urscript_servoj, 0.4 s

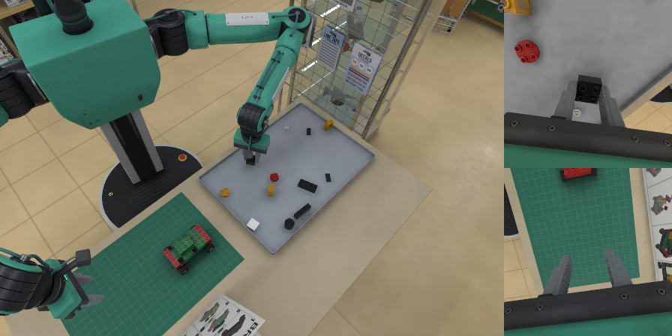R joints 109 47 -109 87 -63 79 117, 645 -261 213, -4 26 -96, 99 15 1, 46. L joints 89 66 -103 125 81 -78 9, 452 306 48, 0 0 -100, -78 -63 0, 31. Torso joints 564. Base. Camera 977 -63 963, -45 32 -84, 56 83 1
servoj([1.9093, 0.8141, -1.8974, 1.5206, -1.1051, 1.3745, 2.0451]) # right
rq_move(149) # right
servoj([1.5456, 1.1553, -1.8012, 2.1832, 1.4099, -1.3682, 0.1583]) # left
rq_move(184) # left
set_torso([0.564])
set_base([0.000, 0.000, 0.0000])

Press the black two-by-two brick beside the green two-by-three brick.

servoj([1.9004, 0.8154, -1.9008, 1.5242, -1.1107, 1.3634, 2.0443]) # right
servoj([1.6150, 0.8986, -1.7302, 2.0994, 1.5257, -1.4470, 0.1817]) # left
rq_move(255) # left
set_torso([0.571])
set_base([0.000, 0.000, -0.0004])
